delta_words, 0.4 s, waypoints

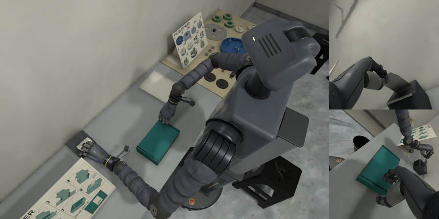R 90 948 517, 8 99 11, -56 14 -82, 52, tips 15 13 125, 21 80 125, 4 80 125, -12 81 122, -27 83 109. L -354 926 333, -80 43 42, 38 90 -20, 0, tips 15 -42 123, 21 -52 125, 4 -54 125, -12 -52 121, -27 -50 109. Base. Camera 1077, 5 85 52, 100 -6 0

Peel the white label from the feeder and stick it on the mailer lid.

R right 0 open 1t500500500i500500500m500500500r500500500l500501500 L right 158 up 15 away 30 ccw 1t501489495i499509496m500503498r500501500l500500500 B500500500
